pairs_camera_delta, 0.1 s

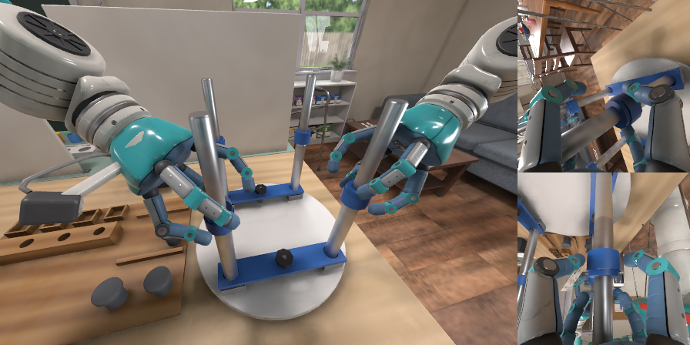R 136 19 244, -70 69 18, -19 6 -98, 63, tips 0 -39 123, 39 0 123, 0 37 123, -37 0 123. L -40 44 209, 73 65 22, -64 76 -14, 63, tips 0 39 123, 37 0 123, 0 -37 123, -41 0 123. Base. Head -8 36. Camera 1171, 0 -81 -59

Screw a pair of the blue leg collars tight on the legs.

R: position x=+2 y=+1 z=-3 rotation rx=+0.0 ry=-10.5 rz=-7.7 grip=+1 thumb thumb_x=+0 thumb_y=-1 thumb_z=+0 index index_x=-1 index_y=+0 index_z=+0 middle middle_x=+0 middle_y=+1 middle_z=+0 ring ring_x=-2 ring_y=+0 ring_z=+0 | L: position x=+2 y=-2 z=+3 rotation rx=+0.0 ry=-11.0 rz=-8.6 grip=+1 thumb thumb_x=+0 thumb_y=+1 thumb_z=+0 index index_x=+1 index_y=+0 index_z=+0 middle middle_x=+0 middle_y=-1 middle_z=+0 ring ring_x=+2 ring_y=+0 ring_z=+0
